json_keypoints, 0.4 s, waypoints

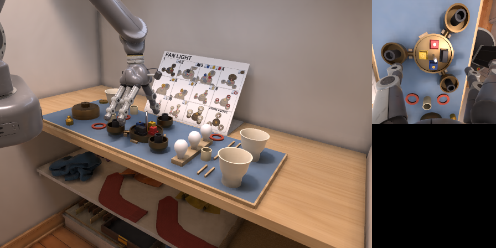R 517 184 93, 1 -16 -99, -94 -35 5, 152, tips 0 -91 177, 30 124 157, 0 89 179, -30 125 157. Base. Camera 77 -646 440, 57 73 -38, 80 -60 6
{"arm": {"points": [515.8, 203.6, 211.0, 597.2, 213.8, 88.2, 435.9, 154.0, 97.0], "thumb": [0.0, -90.6, 176.9], "index": [30.3, 124.3, 157.1], "middle": [0.0, 89.5, 178.6], "ring": [-30.3, 124.6, 157.0]}, "base": [0.0, 0.0, 0.000]}

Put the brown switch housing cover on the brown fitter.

{"arm": {"points": [514.2, 206.1, 218.3, 588.0, 214.2, 95.9, 442.2, 158.7, 104.0], "thumb": [0.0, -81.0, 176.3], "index": [30.3, 123.8, 157.6], "middle": [0.0, 78.8, 178.4], "ring": [-30.3, 124.5, 157.1]}}
